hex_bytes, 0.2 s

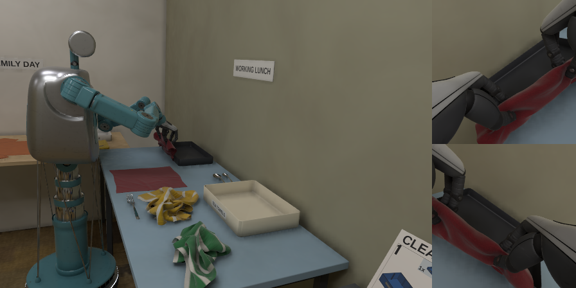R -236 455 1810, -7 99 16, 93 0 38, 2, tips 13 35 125, 20 51 126, 4 54 125. L -290 453 1932, 6 99 -16, -92 0 -38, 4, tips 17 -34 124, 22 -55 126, 3 -50 126. Base. Camera 551, 1 24 97, 100 -5 0

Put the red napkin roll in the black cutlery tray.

7FE890805800800800FFF8008008008008008008008008007FB770805800800800FFF800800800800800800800800800805801800
